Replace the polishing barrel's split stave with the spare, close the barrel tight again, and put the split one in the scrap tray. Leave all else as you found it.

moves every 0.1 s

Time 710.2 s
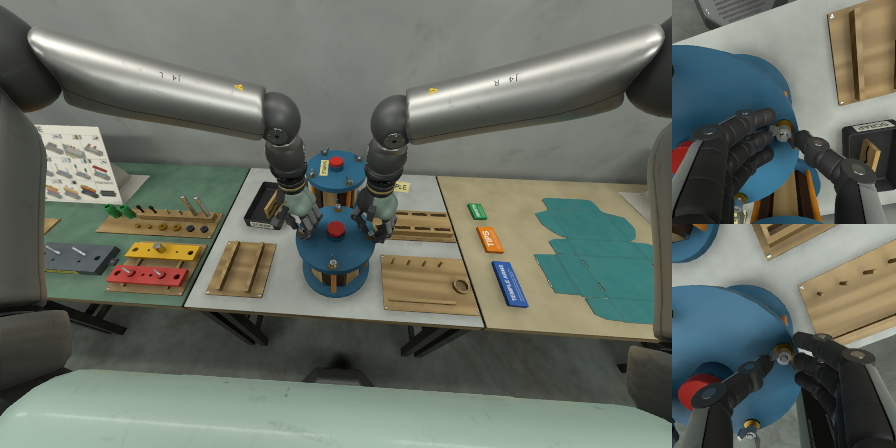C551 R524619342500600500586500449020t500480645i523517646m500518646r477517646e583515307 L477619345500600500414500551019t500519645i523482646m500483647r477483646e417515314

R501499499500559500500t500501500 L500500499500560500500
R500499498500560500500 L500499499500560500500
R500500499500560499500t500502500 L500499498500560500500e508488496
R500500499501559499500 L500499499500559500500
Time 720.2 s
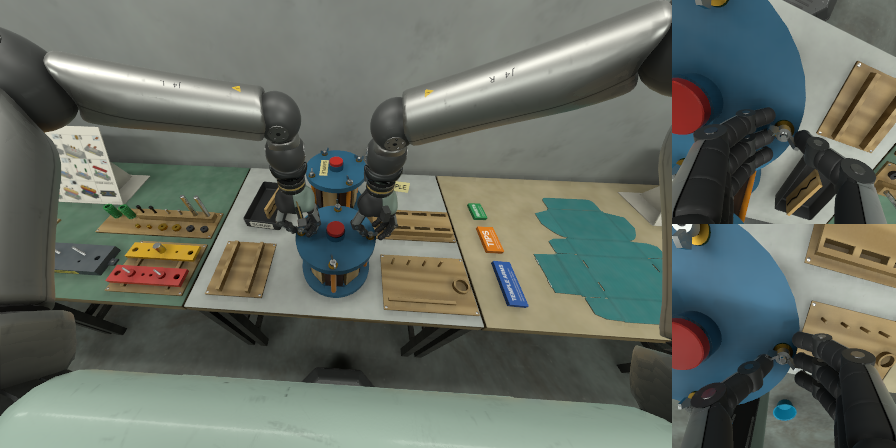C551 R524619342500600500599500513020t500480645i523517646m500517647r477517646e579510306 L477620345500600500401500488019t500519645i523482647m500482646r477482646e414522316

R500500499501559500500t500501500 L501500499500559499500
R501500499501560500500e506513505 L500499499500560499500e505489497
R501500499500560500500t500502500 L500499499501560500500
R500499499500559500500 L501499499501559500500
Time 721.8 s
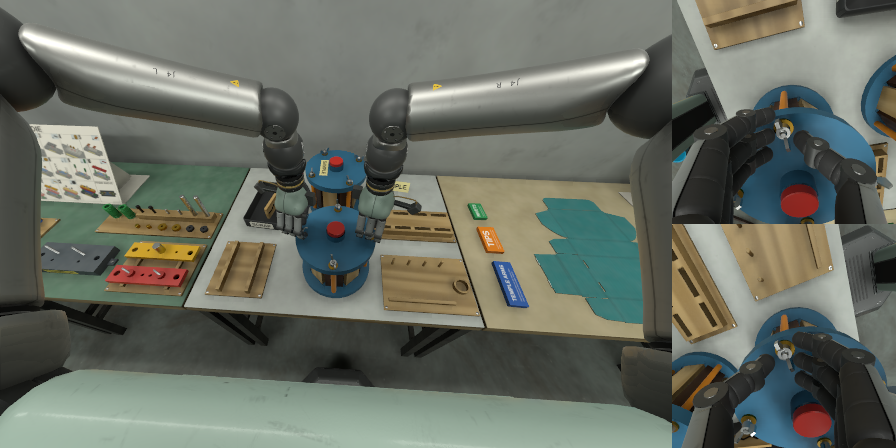C551 R524618342500600500465500406018t500481645i523517646m500517647r477517646e585520308 L476618344500600500536500593018t500519644i523482647m500483647r477482646e415516313

R501492498500441500500e494482494 L501493499500440501500e500502501
R501494499499442500500e494485495 L501494499500441501500t500500501e501502501
R501496499499439500500e493487496 L501495499500440501500e499506503
R501497500500440501500e493487496 L501497499500440500500e498510504
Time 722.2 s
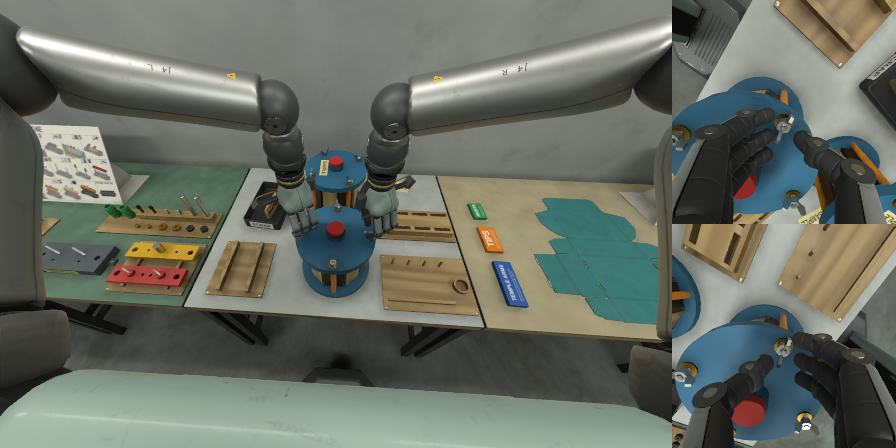C551 R524615342500600500560500420019t500480645i523517646m500517647r477517646e582513306 L477615345500600500441500581019t500519645i523482647m500482647r477482646e414517314

R500499499500441501500 L500500499500441500500e499508503
R500499499500440500500 L500500500500440500500e502501501
R500499499499441500500 L500499499500441500500
R501501499499441500500 L500500499500440500500e501502501
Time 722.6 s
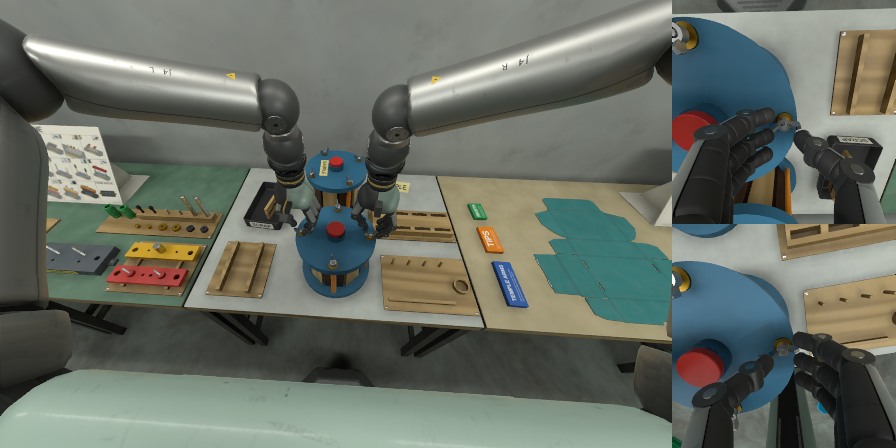C551 R524615342500600500600500495019t500480645i523517646m500517647r477517646e579507304 L477615345500600500400500506019t500519645i523482647m500482647r477482646e413519314

R501503500500440500500 L500503499500440500500e503500501
R500507499500440500500 L500506499500440501500
R500509499500448501500 L500510499500448500500
R500510499500490501500 L500510499500489500500e501507503
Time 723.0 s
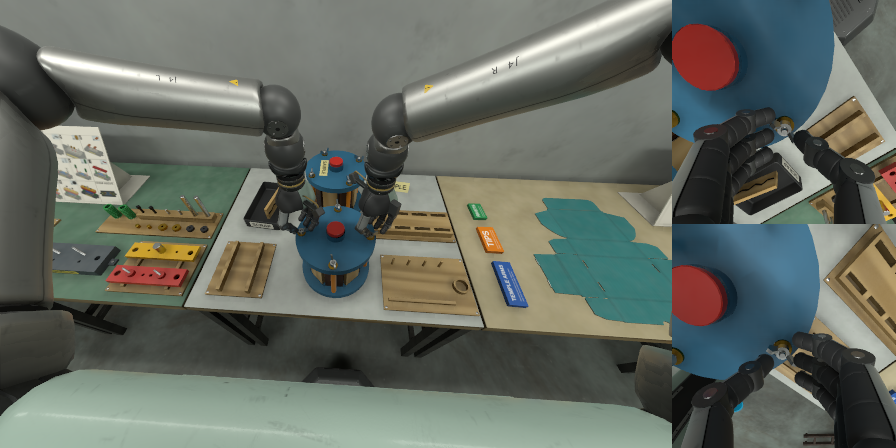C551 R524618342500600500570500571019t500480645i523517646m500517647r477517646e575504303 L477618345500600500429500429019t500519645i523482647m500482647r477482646e413522316

R500507499500534500500 L500507499500534500500e505496500
R501503498500555500500 L501503499501555500500e506492499
R501500499501560500500t500501500 L501501499500560500500t500500499
R500500500501559500500 L501499499500559500500
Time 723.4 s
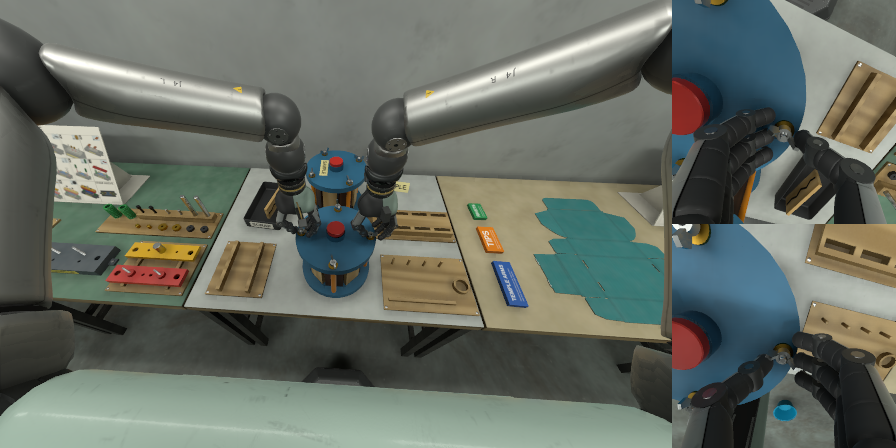C551 R524620342500600500599500513020t500480645i523517646m500517647r477517646e579509306 L477620345500600500401500488020t500520645i523482647m500482647r477482646e415520315

R500500500500559499500 L500499499500559499500
R500500499500561499500 L500499499500561499500
R500500499501559500500t500502499 L500499499500559500500
R501500499501560500500 L501500499500561500500t500499500e509489498
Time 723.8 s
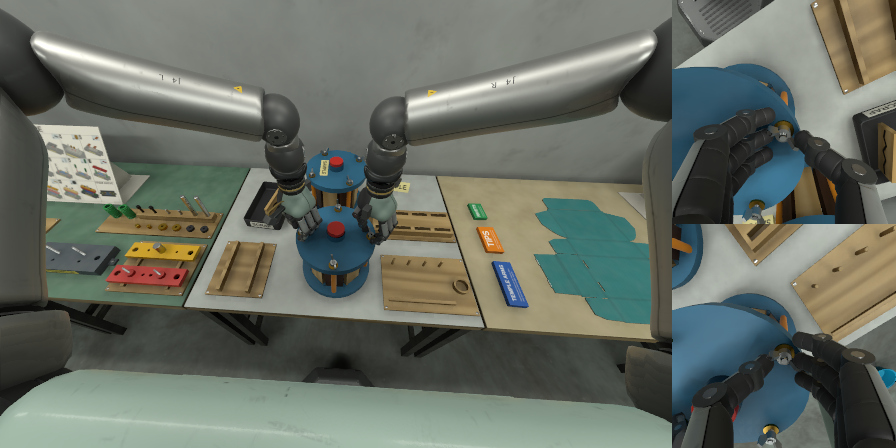C551 R524620342500600500574500432020t500481645i523517646m500518647r477517646e583516308 L477620345500600500427500568020t500520645i523482647m500482647r477482646e416516314

R501499498501560500500 L501499498500561500500
R500499498500559500500 L500499498501559500500m500501499
R500499498500556500500e501511504 L500499498501555500500e508490497
R500499498500536500500 L500499499500535500500m500502499
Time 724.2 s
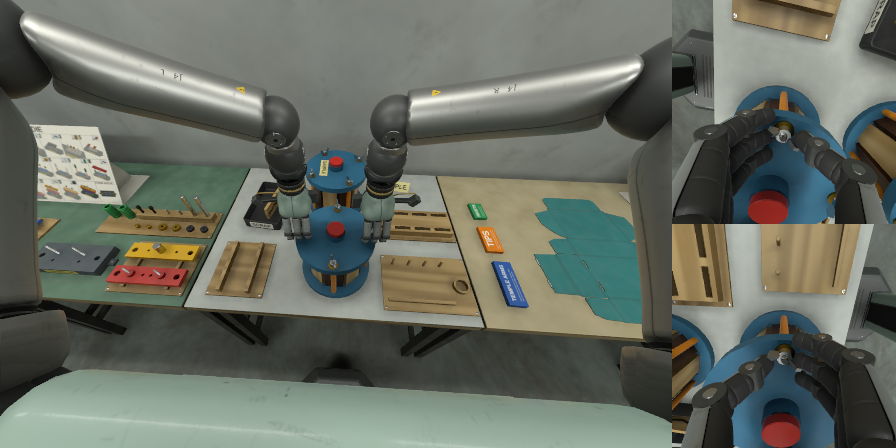C551 R524620341500600500495500400019t500481645i523517646m500518647r477517646e585522309 L477620344500600500505500600020t500520645i523482647m500482646r477482646e419511312

Rt500501500 L500499499500513500500
Lt500498500m500502500
hold
R500499499500504499500 L500499499500503500500
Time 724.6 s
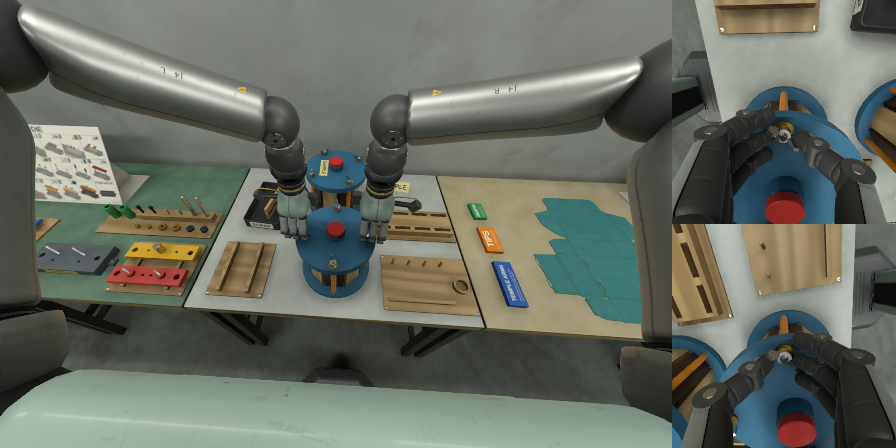C551 R524620341500600500484500401020t500480645i523517646m500518647r477517646e586522309 L477620344500600500517500599020t500519645i523482647m500482646r477482646e419510312

R500499499500525499500e497501501 L500499499500524500500
R499500499501547500500e498499500 L499499499500547500500e502500500
R499499499501557500500 L499499499500558500500
R499499499501552500500t500502499 L499499499500552500500e498505503
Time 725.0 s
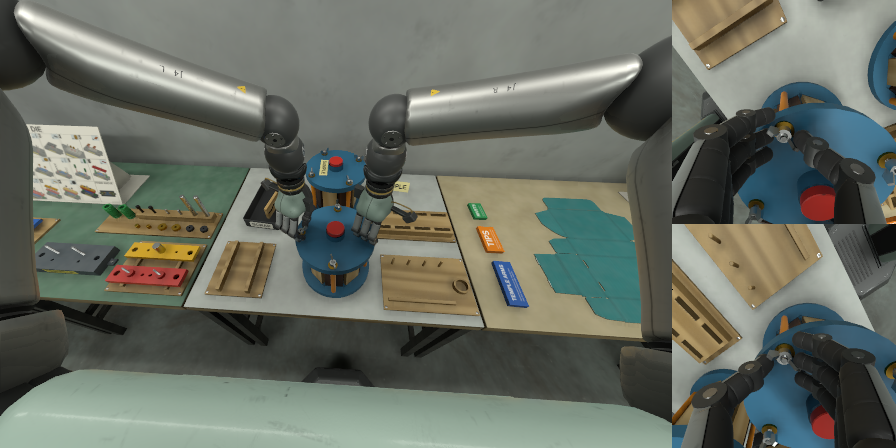C551 R524620342500600500442500418020t500480645i523517646m500518647r477517646e585522310 L476620344500600500558500581019t500519645i523482647m500482647r477482646e420509312

R500498499500511500500e503507502 L500498499500511500500
R500496499499467500500 L500496499500466500500
R500493499499445500500t500501500 L500493499500445500500
R500491498500440500500t500500501 L500491498501440500500t500501500m500499500
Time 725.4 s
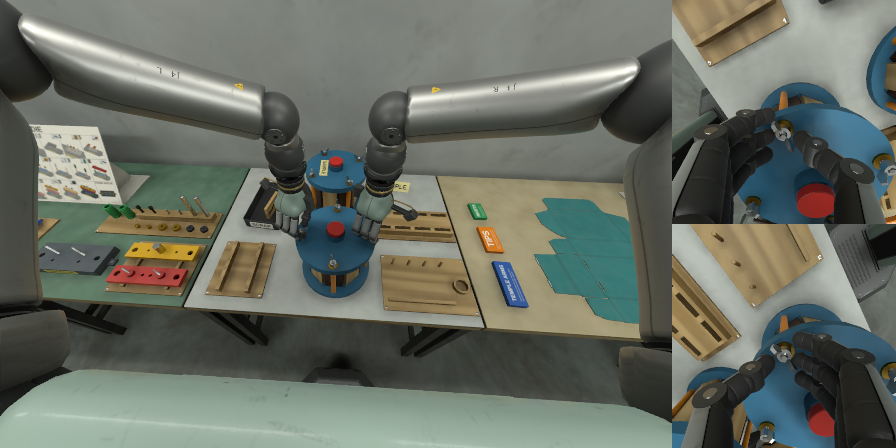C551 R524618341500600500455500411018t500482644i523517646m500517647r477517646e585522309 L476619344500600500546500589017t500518645i523482647m500483646r477482646e417513313

R501492498500441500500t500499501e495483495 L500492498500441500500m500499500e496507502
R501492499500441500500e494484495 L501493499500441500500
R501494499500441500500e494485495 L501494499500441500500e499505502
R501496499499440500500e494486495 L501496499500441500500e500505502
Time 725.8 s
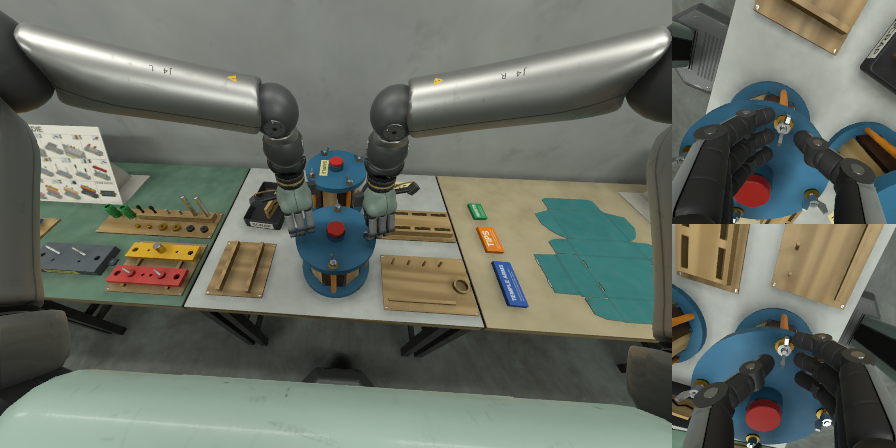C551 R524616342500600500540500408019t500481645i523517646m500517647r477517646e584515307 L477616345500600500461500592019t500519645i523482647m500483647r477482646e414516313

R501497499499440500500e493487495 L501497499500440500500e499507503
R500498499499440501500 L500498499500439500500
R500499500500440501500 L500499499500439500500
R501500500500441500500e490488496 L500500499499441500500e503502502
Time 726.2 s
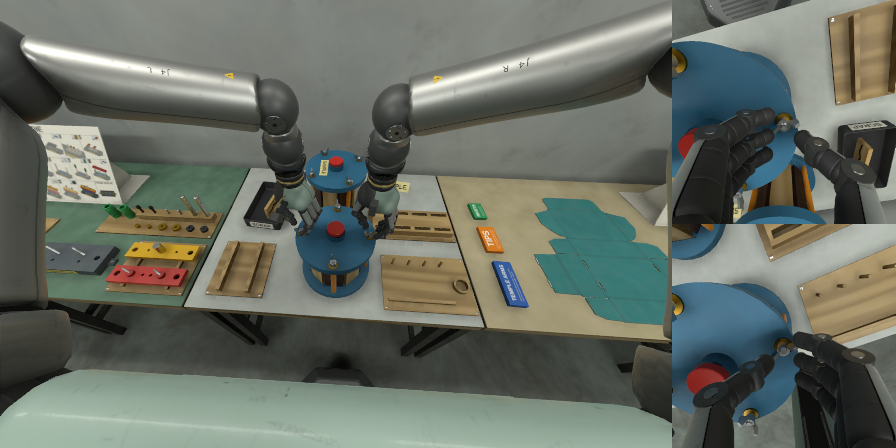C551 R524615342500600500593500463019t500481645i523517646m500517647r477517646e581509305 L477615345500600501407500537019t500519645i523482647m500483647r477482646e413520315

R501501499500441500500 L500501499499441500500e504498501
R501502498500441500500 L500502500500441500500
R500506499499440500500 L500507499500440500500
R499510500499449500500 L500510499500449501500
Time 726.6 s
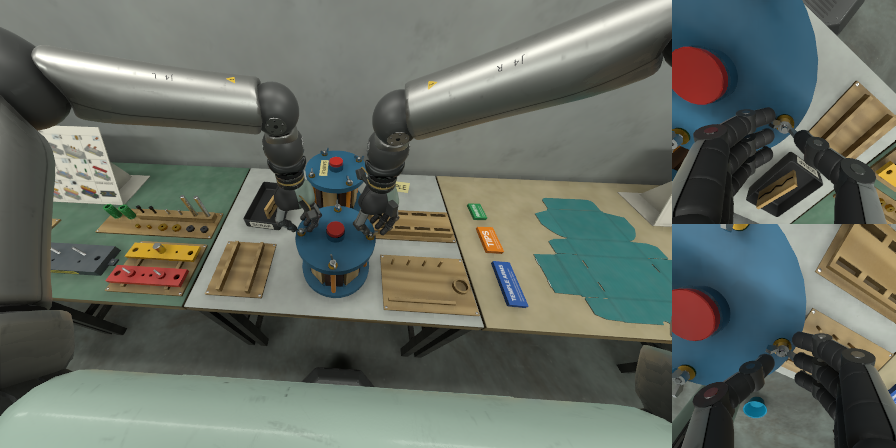C551 R524617342500600500582500557019t500481645i523517646m500517647r477517646e576505303 L477617345501600500418500443019t500519645i523482647m500483647r477482646e412522316

R500510500500489500500 L500510499500489501500
R501507498501533500500 L501507499500533500500
R501503498501555500500 L501503498501555499500
R501501499501560500500 L501500499501560499500e504491498
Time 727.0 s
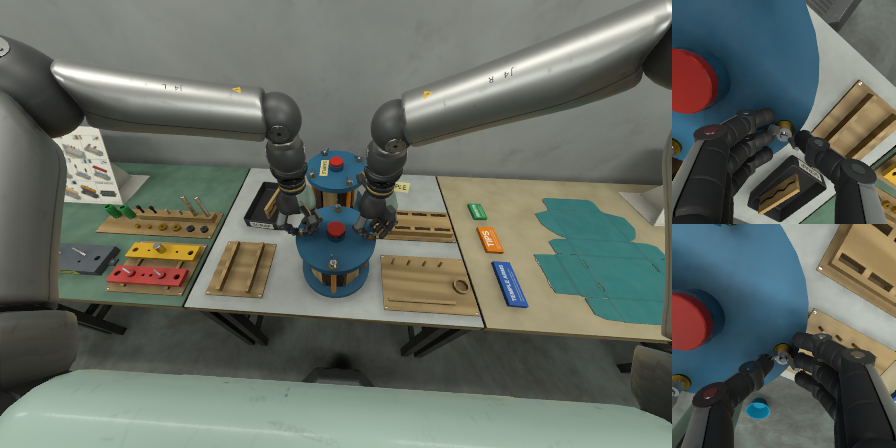C551 R524620342500600500593500536020t500480645i523517646m500517647r477517646e578509305 L477620345500600500406500465020t500520645i523482647m500482647r477482646e413524316

R500500500501560500500t500501499 L500500500500561500500
R500500500501560500500 L500500499500561500500t500498499
R501500499500559500500 L501500499500559500500e506489498
R501500499500560500500 L501499499500559500500
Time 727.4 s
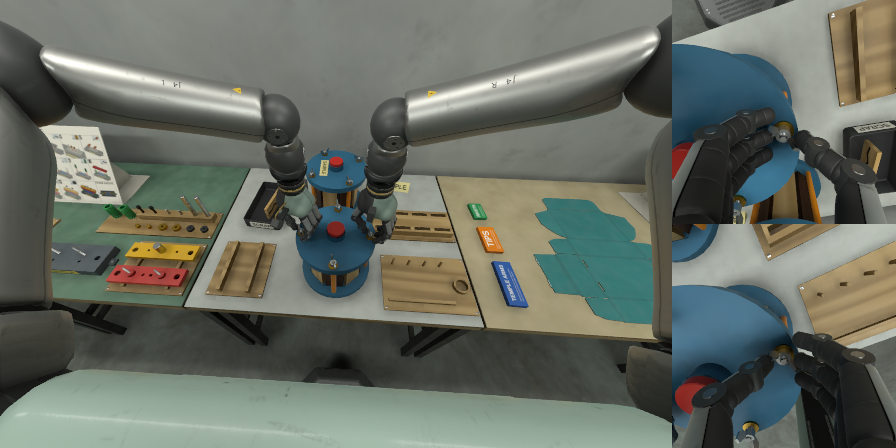C551 R524620342500600500592500460019t500481645i523517646m500517647r477517646e582515308 L477621345500600500409500541020t500520645i523482647m500482647r477482646e415519315

R501499499501561500500 L500499498500560500500
R500499498501561499500 L500499498500561500500t500499500m500501500e507489497
R500500498500560499500 L500499498500560500500
R500500498500560500500e502511504 L500499498500560500500e508488496
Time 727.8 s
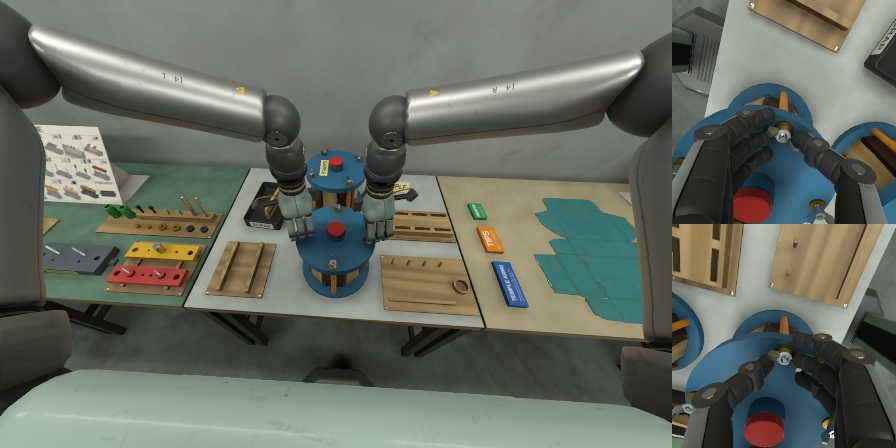C551 R524620341500600500515500401019t500481645i523517646m500517647r477517646e585521309 L477620344500600500486500599020t500520645i523482647m500482647r477482646e417514313

R500499499501559500500e499502501 L500499499500559500500
R499499499501559500500e498500501 L499499499500559500500
R499499499501560500500 L499499499500561499500e503496499
R499499499500552500500t500501500e503515504 L499499499500552499500m500501500e498504501
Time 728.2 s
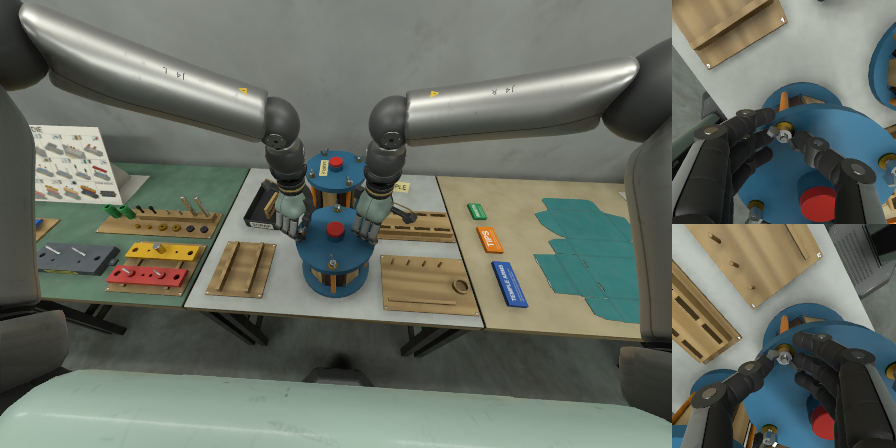C551 R524620342500600500442500418020t500481645i523517646m500518647r477517646e585523310 L476621344500600500558500581019t500519645i523482647m500482647r477482646e420510312

R499498499500511500500 L500498499500511500500t500498500e491515505
R500495499500466500500 L500495499501466500500
R500493498500444500500 L499493499501444500500t500499500
R500492498499441500500 L500492498500441500500t500501500
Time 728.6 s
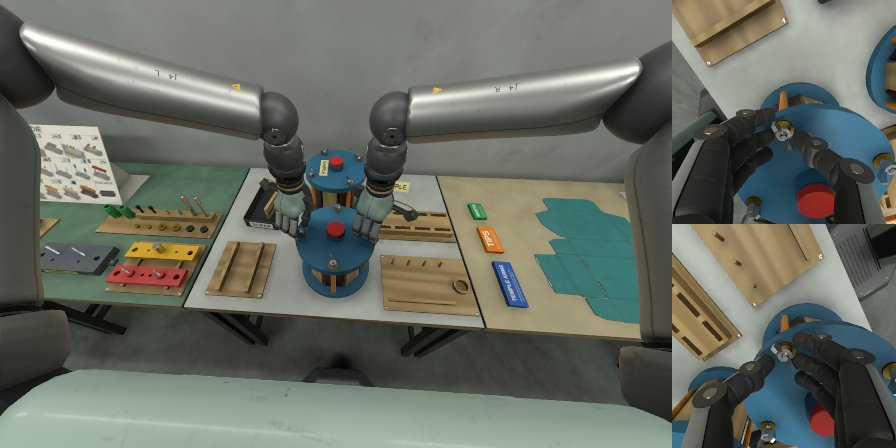C551 R524619341500600500454500411019t500481645i523517646m500517647r477517646e586522309 L476619344500600500546499589017t500518645i523482647m500483647r477482646e416515313

R501492498499440500500t500499500e494484496 L501492499500440500500e498508503
R501492499500441500500e494483495 L501492499500441501500e501501501
R501493499500440500500e494484495 L501494499499440500500e501502501
R501496499499440500500e493487495 L501495499500440500500e498507503
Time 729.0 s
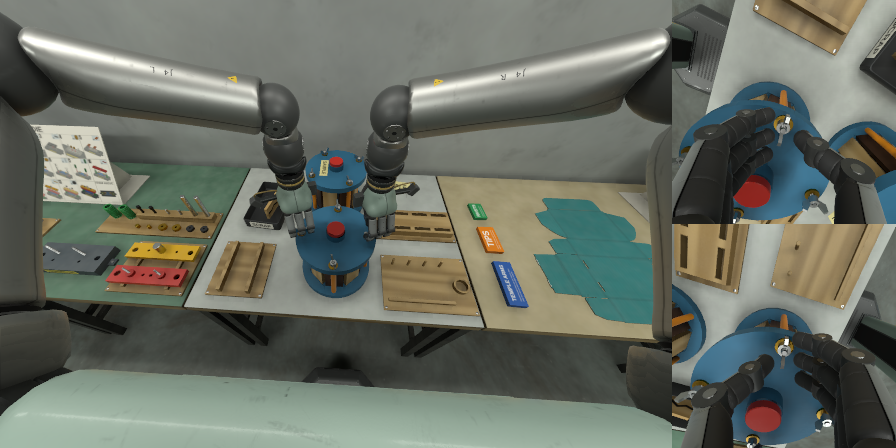C551 R524616341500600500540500408019t500481645i523517646m500517647r477517646e584515307 L477616344500600500461500592018t500519645i523482647m500483647r477482646e414517314

R501497500499440500500e493487496 L500497499500440500500e498511504
R500498500500441500500 L500499499500440500500e501504502
R500499499500441501500 L500500499500440500500e503500501
R501500498499439501500 L500499499500440500500
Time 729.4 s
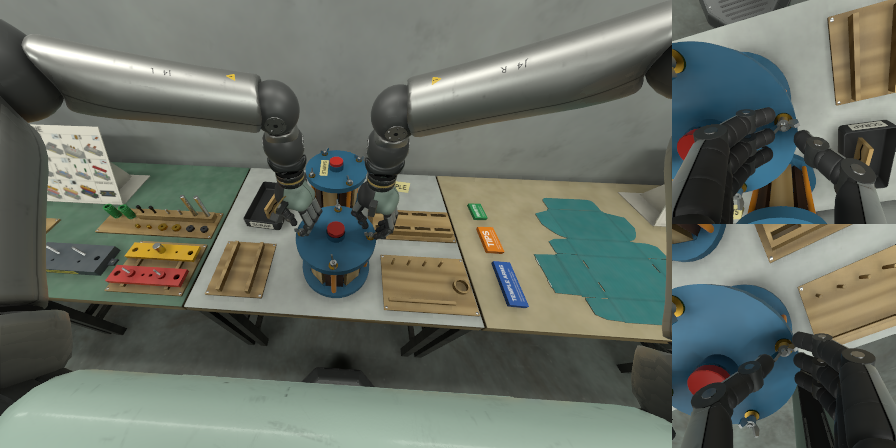C551 R524615342500600500593500462019t500480645i523517646m500517647r477517646e581509305 L477616345500600500407500538019t500519645i523482647m500483647r477482646e414519314

R501501499499440500500 L500500499500441500500e502502501
R500503500500440500500 L500503499500440500500e504500501
R500506500500440500500 L500507500500440500500
R500509499500449500500e488494500 L500510499500448500500
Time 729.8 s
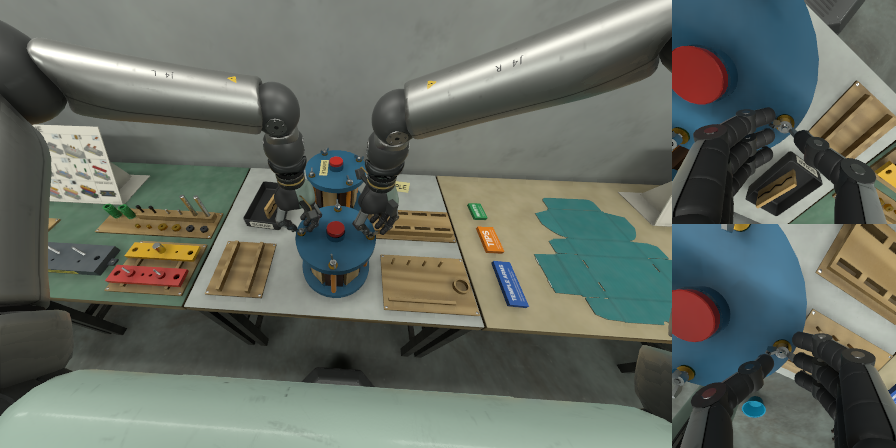C551 R524616342500600500587500549019t500480645i523517646m500517647r477517646e577505303 L477616345500600500412500452019t500519645i523482647m500483647r477482646e413521315

R500509499500491500500e498507505 L500509499500490500500
R500507498500533500500 L501507499500534500500
R501504498501555501500 L501503499500555500500e506492499
R501501499501560500500t500501500 L501500499500559500500
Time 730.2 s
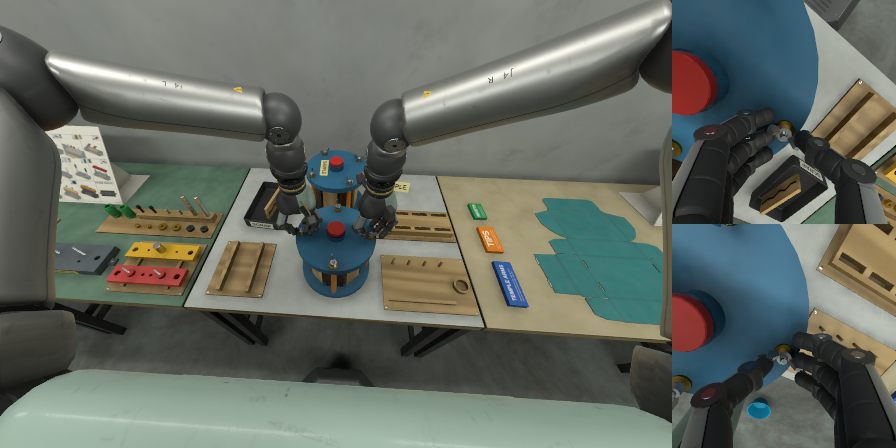C551 R524620342500600500594500535020t500480645i523517646m500517647r477517646e579509306 L477620345500600500406500466019t500520645i523482647m500483647r477482646e414521316

R501500499500559500500 L501500499500559500500t500499500
R500500500500559500500 L500500499500560499500m500499500
R500500500501560500500t500502500 L500500499500560499500
R500500499501560499500e503513505 L500499499500560500500t500498500
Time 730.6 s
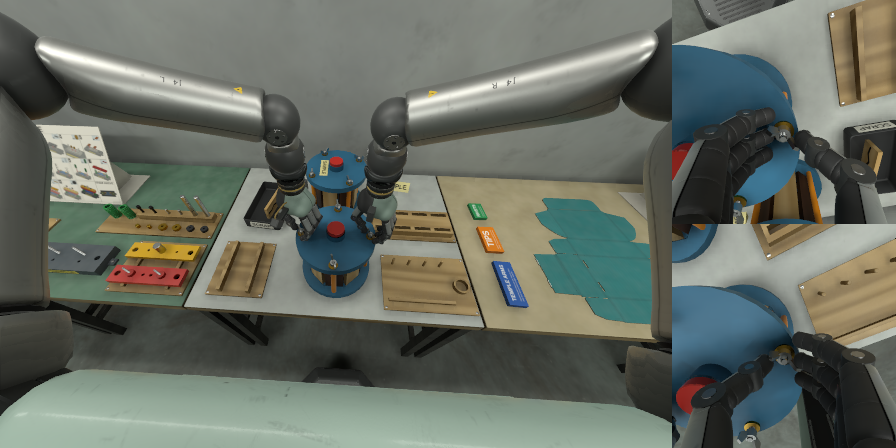C551 R524620342500600500586500449020t500480645i523517646m500518647r477517646e583516308 L477621345500600500414500551020t500520645i523482647m500482647r477482646e416518315

R500500498500559499500 L501499499500559500500
R500499499500559500500 L501500498500559500500e508489497
R500500499501560500500 L500500498501560500500m500501499
R500499498501559500500e502510503 L500499498500560500500t500498499e508488497
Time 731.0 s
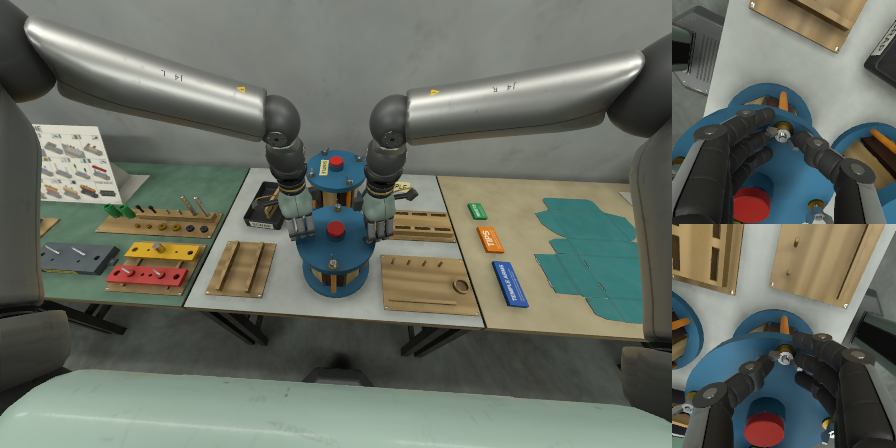C551 R524620342500600500516500401020t500481645i523517646m500518647r477517646e585521309 L477620345500600500484500599021t500520645i523482647m500481647r477482646e418512313

R500499498500560500500e498500501 L500500498500561500500t500498499m500502499
R499500498500560500500 L499499499500560500500e502500501
R499499498501552500500t500502500 L499499498500552500500e494511504
R499499499500544500500e497498500 L498500499500544500500m500503500
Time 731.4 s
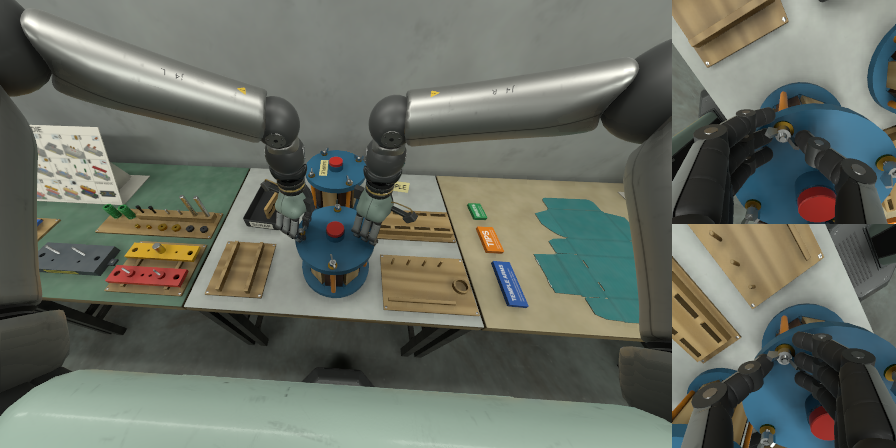C551 R524620342500600500438500422021t500480645i523517646m500518647r477517646e585523310 L476621344500600500563500578022t500521645i523482647m500481647r477482646e418512313

R499500499500533500500m500498499 L498499499500533500500
R499499499500523500500 L498499499500523500500t500496499
R499500499500513500500t500503499 L499500499500514500500m500504499
R499500499500505500500 Lt500494498
